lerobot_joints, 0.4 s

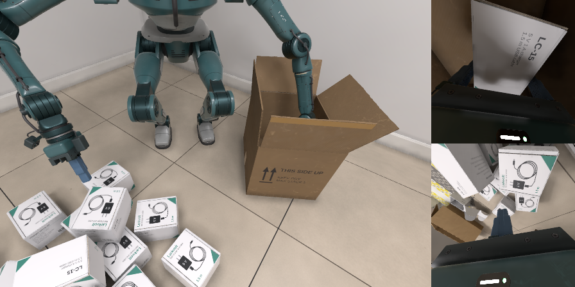R joints 45 60 -76 95 61 -40 -56, 486 -289 372, 39 24 -89, -91 -4 -41, 0. L joints 20 48 -82 37 127 -20 -73, 280 520 117, 17 -4 -98, 48 88 5, 103. Torso joints 19. Camera 891 -6 860, -70 15 -70, 17 99 4
{"right_j1.pos": 45.4, "right_j2.pos": 60.4, "right_j3.pos": -75.7, "right_j4.pos": 95.3, "right_j5.pos": 61.2, "right_j6.pos": -40.4, "right_j7.pos": -55.8, "right_grip.pos": 0, "left_j1.pos": 19.5, "left_j2.pos": 48.1, "left_j3.pos": -81.8, "left_j4.pos": 36.5, "left_j5.pos": 127.3, "left_j6.pos": -20.3, "left_j7.pos": -72.7, "left_grip.pos": 94, "t1.pos": 19.4}

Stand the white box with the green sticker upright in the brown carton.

{"right_j1.pos": 45.4, "right_j2.pos": 60.4, "right_j3.pos": -75.7, "right_j4.pos": 95.3, "right_j5.pos": 61.2, "right_j6.pos": -40.4, "right_j7.pos": -55.8, "right_grip.pos": 0, "left_j1.pos": 22.0, "left_j2.pos": 51.6, "left_j3.pos": -85.3, "left_j4.pos": 44.3, "left_j5.pos": 121.7, "left_j6.pos": -19.7, "left_j7.pos": -72.6, "left_grip.pos": 85, "t1.pos": 19.5}
